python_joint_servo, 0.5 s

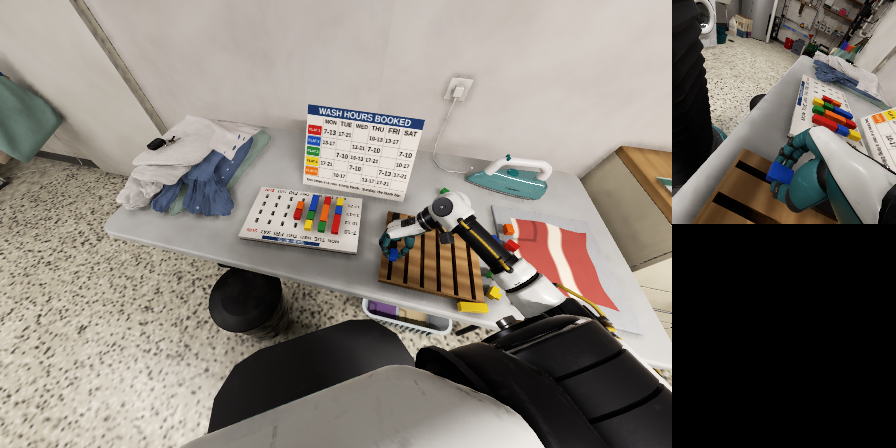R joints -3 50 111 85 -79 -39, 347 -302 802, -22 13 -97, 52 86 0, 19, tips 15 28 124, 24 63 125, 6 62 125, -10 41 57, -21 41 52. Torso joints 329. Base. Head -17 52. Camera 85 -28 1419, 55 -18 -81, -30 -95 1
arm.servo_j([-0.053, 0.868, 1.932, 1.475, -1.374, -0.686])
arm.gripper.move(0.019)
arm.move_thumb(0.015, 0.028, 0.124)
arm.move_index(0.024, 0.063, 0.125)
arm.move_middle(0.006, 0.062, 0.125)
arm.move_ring(-0.010, 0.041, 0.057)
arm.move_little(-0.021, 0.041, 0.052)
torso.move(0.329)
base.move(0.000, 0.000, 0.000)
head.move(-0.302, 0.901)

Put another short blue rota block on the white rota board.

arm.servo_j([0.263, 0.464, 1.862, 1.213, -1.722, -0.596])
arm.gripper.move(0.004)
arm.move_thumb(0.016, 0.044, 0.119)
arm.move_index(0.023, 0.055, 0.123)
arm.move_middle(0.005, 0.053, 0.121)
arm.move_ring(-0.010, 0.044, 0.056)
head.move(-0.300, 0.899)
